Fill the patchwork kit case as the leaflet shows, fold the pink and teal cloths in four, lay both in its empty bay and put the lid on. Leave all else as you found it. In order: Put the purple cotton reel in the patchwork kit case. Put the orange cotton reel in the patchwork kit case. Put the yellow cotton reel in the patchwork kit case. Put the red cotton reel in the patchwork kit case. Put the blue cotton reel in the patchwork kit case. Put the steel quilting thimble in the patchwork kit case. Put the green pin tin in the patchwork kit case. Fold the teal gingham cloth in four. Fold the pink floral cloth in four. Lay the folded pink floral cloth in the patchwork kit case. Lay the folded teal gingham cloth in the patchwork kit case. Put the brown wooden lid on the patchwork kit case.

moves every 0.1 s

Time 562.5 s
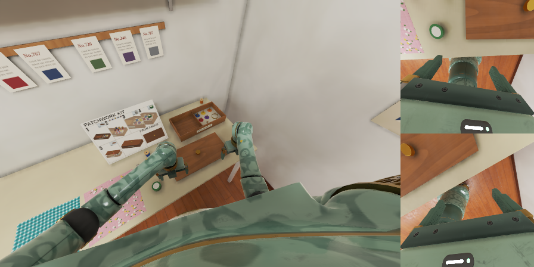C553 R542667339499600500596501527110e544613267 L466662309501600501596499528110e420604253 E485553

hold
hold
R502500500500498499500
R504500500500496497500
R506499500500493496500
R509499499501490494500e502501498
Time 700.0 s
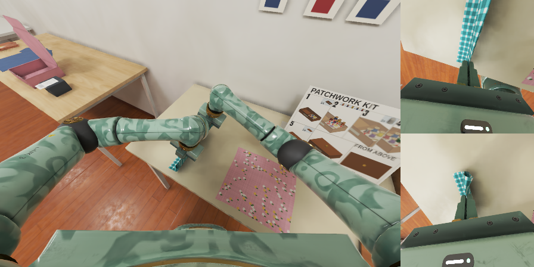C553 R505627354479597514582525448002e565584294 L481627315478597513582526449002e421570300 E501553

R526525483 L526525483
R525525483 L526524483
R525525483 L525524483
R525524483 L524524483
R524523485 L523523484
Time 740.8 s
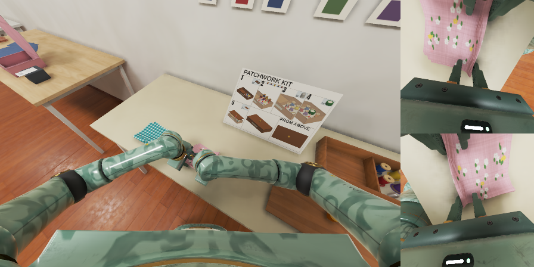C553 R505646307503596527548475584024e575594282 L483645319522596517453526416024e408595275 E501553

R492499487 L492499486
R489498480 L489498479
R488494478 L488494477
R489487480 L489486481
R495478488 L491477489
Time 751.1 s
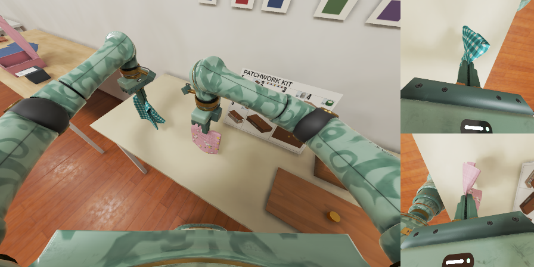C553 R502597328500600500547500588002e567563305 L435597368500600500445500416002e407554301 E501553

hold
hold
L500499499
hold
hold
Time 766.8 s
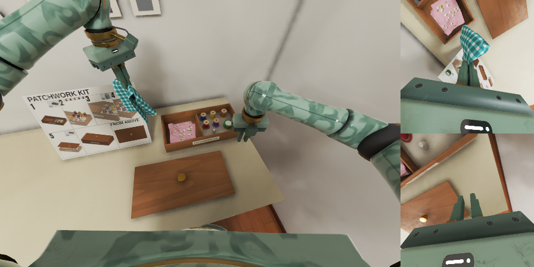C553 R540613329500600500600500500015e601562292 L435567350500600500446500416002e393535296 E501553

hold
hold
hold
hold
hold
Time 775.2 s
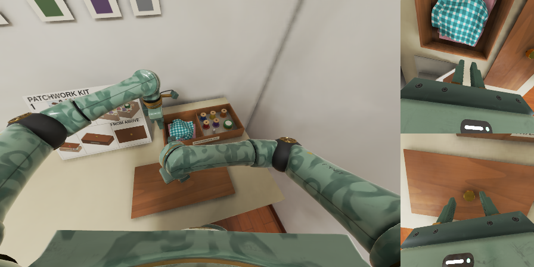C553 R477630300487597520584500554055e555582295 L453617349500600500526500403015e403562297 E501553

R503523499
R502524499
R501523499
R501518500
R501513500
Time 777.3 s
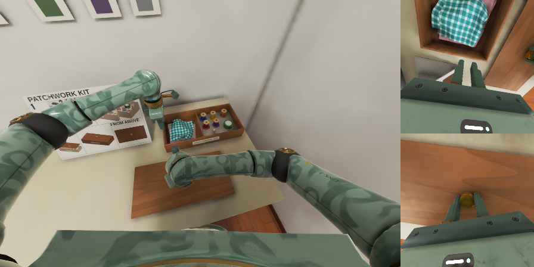C553 R478642299487597520584500554031e557588290 L455617350500600500526500403030e404562297 E501553

L523509507
L532512510
L539515511
L541516511
L534518509
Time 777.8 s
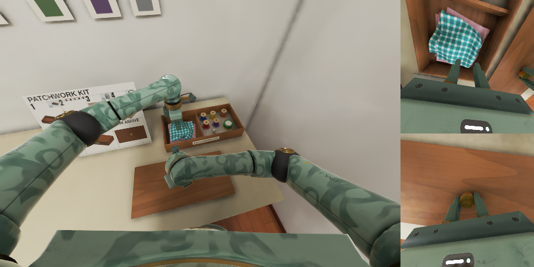C553 R478642299487597520584500554031e557588290 L472625355500600499526499403030e420565302 E501553

L524519507
L514520505
L508521502
L504522501
L502521501
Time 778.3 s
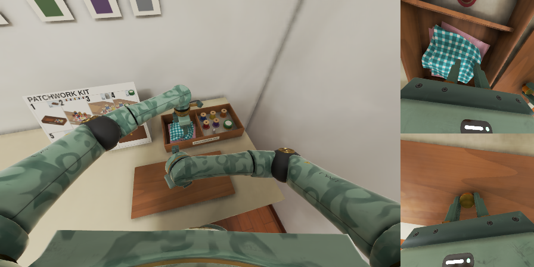C553 R478642299487597520584500554031e557588290 L478637357500600499526500403030e433570302 E501553

L502521500
L503519500
L506513501501500500500
L510506502
L512502502
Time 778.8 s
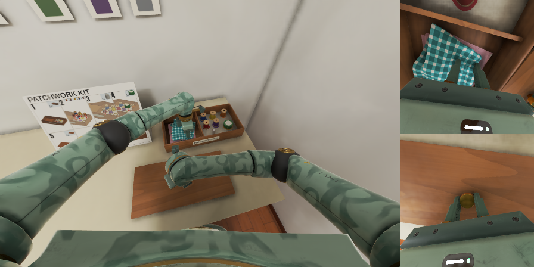C553 R478642299487597520584500554031e557588290 L481643358500600500526500403030e438572301 E501553

L513501502
L512502502
L511500502
L509491502
L506481501
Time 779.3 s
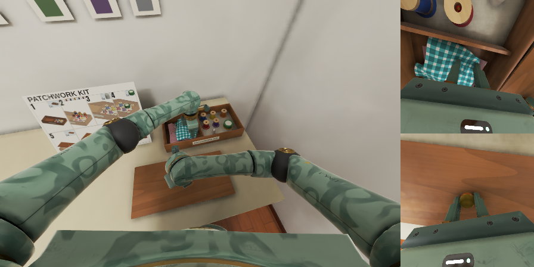C553 R478642299487597520584500554031e557588290 L487641359500600500526500403030e445571302 E501553

L503472501
L500466500
L494465498e480486507
L487467496
L474474492
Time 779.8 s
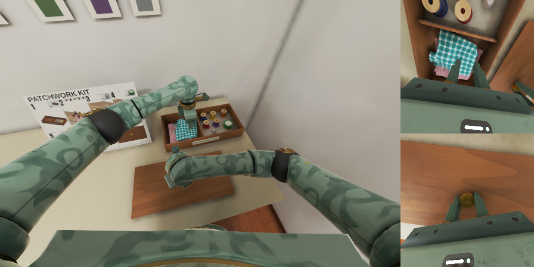C553 R478642299487597520584500554031e557588290 L483624358500600501526501403030e436565304 E501553

L463480489
L455484487
L454485487
L456486487
L461487489
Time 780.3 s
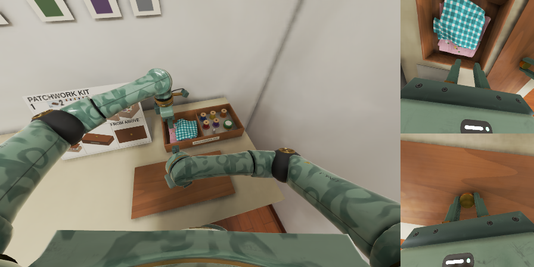C553 R478642299487597520584500554031e557588290 L459615351500600501526501403030e408562299 E501553

L471490491
L482494494
L491497497499500500500
hold
hold
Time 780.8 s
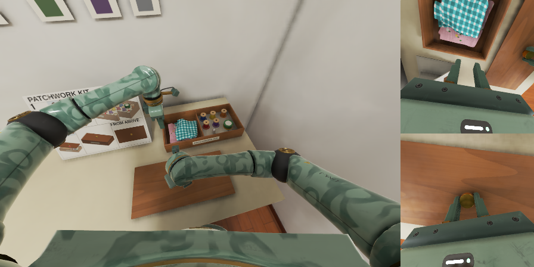C553 R478642299487597520584500554031e557588290 L454614350500600500526500403030e403561298 E501553

hold
hold
R500493500
R500485500
R500471500
R500458500
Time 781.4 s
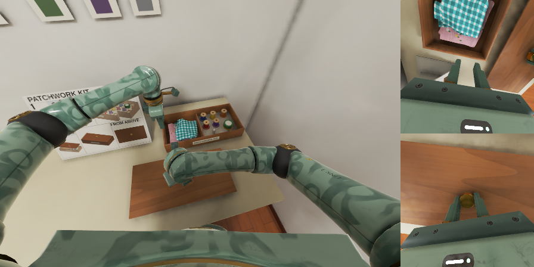C553 R478634299487597520584500554031e557586292 L454614350500600500526500403030e404561298 E501553

R500452500
R500455500
R499465500
R499477499e497489507
R500488499e498496503
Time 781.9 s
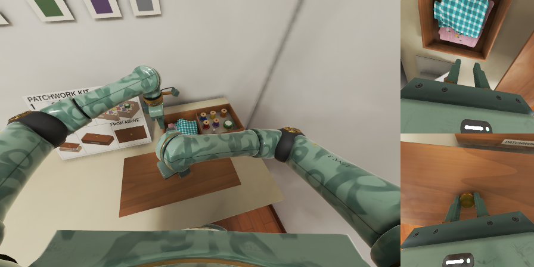C553 R478617299487597520584500554031e555576299 L455614350500600500526500403030e404561298 E501553

hold
hold
hold
B500500505
B501500519
B502499538
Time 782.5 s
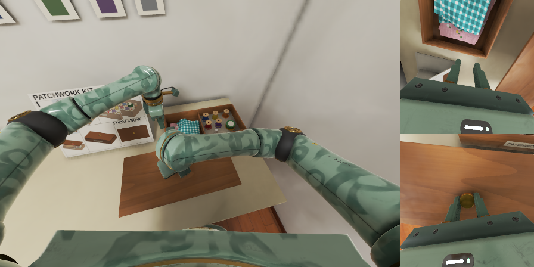C553 R478616299487597520584500554031e556576298 L454614350500600500526500403030e404561299 E501553

B503499551
B504499553
B503499544
B502499527
hold
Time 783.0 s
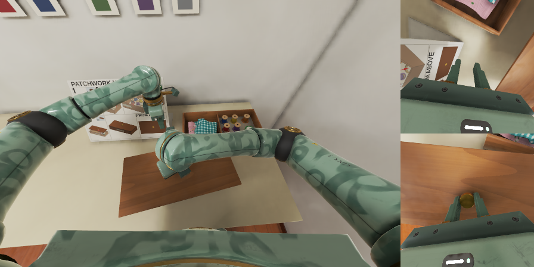C553 R478616299487597520584500554031e556576299 L455614350500600500526500403030e404561298 E501553

hold
hold
hold
hold
R505499503 L500496499
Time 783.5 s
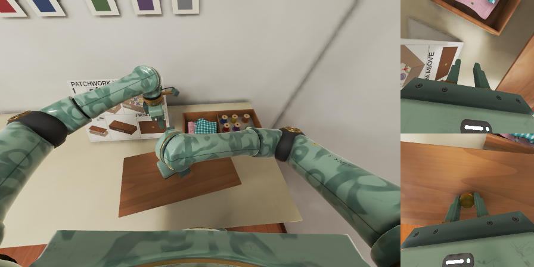C553 R478616299487597520584500554031e555576299 L455614350500600500526500403030e404561298 E501553

R511499509500501500500 L500491499
R520499518 L500483500
R528499526500502500500 L501476500
R534499534500503500500 L501473500
R537499539501503499500 L500474499
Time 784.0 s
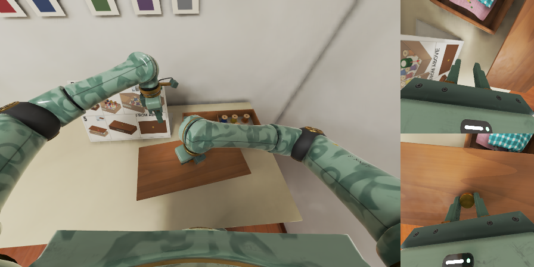C553 R491617312487597520586501552031e567575299 L455603350500600500526500403030e403556299 E501553

R536500542501503499500e530500494 L499480499
R535500543501503500500 L499487499
R534500544500503500500
R532499546501503499500 L501498500
R529499547501503499500
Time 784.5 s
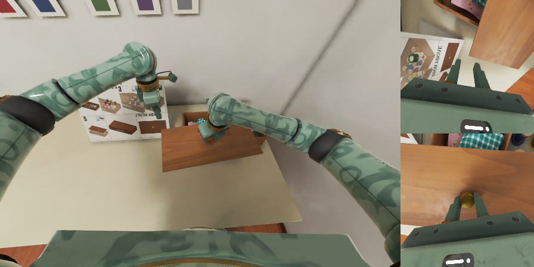C553 R510617339489597521588500547030e581573297 L455599350500600500526500403030e402552300 E501553

R528499548501504500500
R526498548501504500500
R524498549
R520498546501502499500
R516499541501503500500
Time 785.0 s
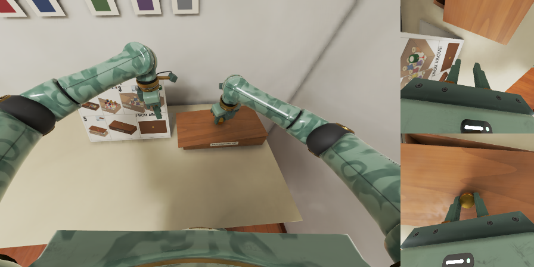C553 R521618361489597521590500544030e579570299 L455599350500600500526500403030e402552300 E501553

R511498530
R506498517
R502497507500501499500
hold
hold
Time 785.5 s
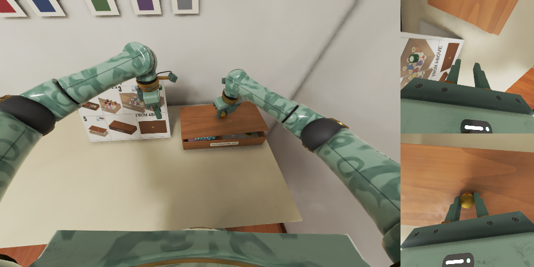C553 R523618368490597522591500542030e575568301 L455599350500600500526500403030e402552300 E501553

hold
L500499499
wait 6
R500499499499500501500
R500501498498501501500
R500504495496503501500
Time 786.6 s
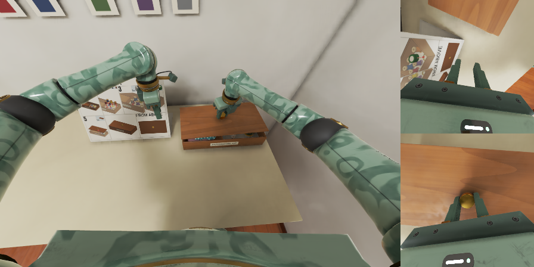C553 R523618367489597519591502541030e575568301 L455599350500600500526500403030e402552300 E501553

R501506494495503501500
R501505495496503501500
R501504496497502501500
R500507498
R501510499
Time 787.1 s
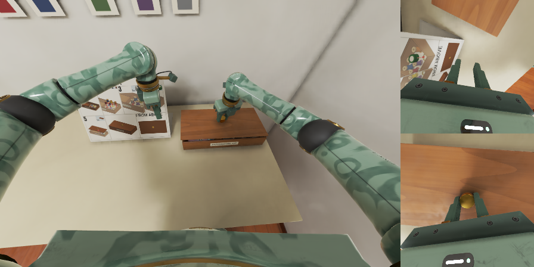C553 R524623366489598514593506537030e574569301 L455599350500600500526500403030e402552300 E501553

R505507499
R510503499
R507502500500500500500
R503503502500500498500
R500502507
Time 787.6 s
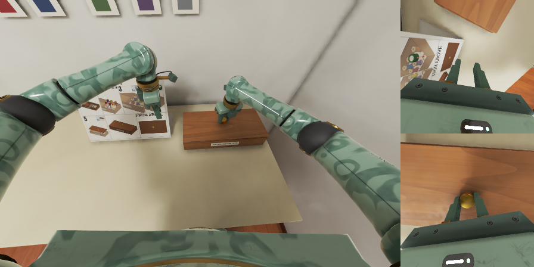C553 R526625367491599514593503537030e574571300 L455599350500600500526500403030e402552300 E501553

R500501512
R500502509503500500500
R500504502506500501500
R499503498505500501500
hold
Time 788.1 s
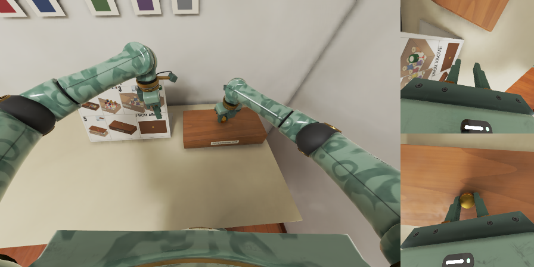C553 R526627369490597520593502537030e573572300 L455599350500600500526500403030e402552300 E501553

hold
R500500499500499500500
hold
hold
R500498499500500500500
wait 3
R500499500500500500515
hold
hold
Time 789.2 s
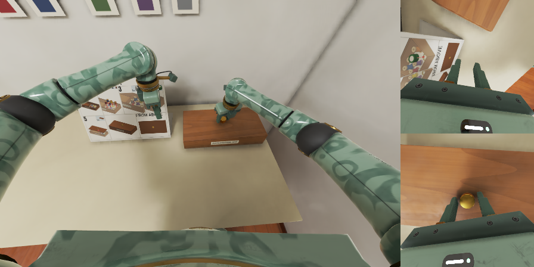C553 R526627369491597520593501536045e574572300 L455599350500600500526500403030e402552300 E501553

hold
R500498499
R500495499
R500487499500499500500
R499476499
R500467495
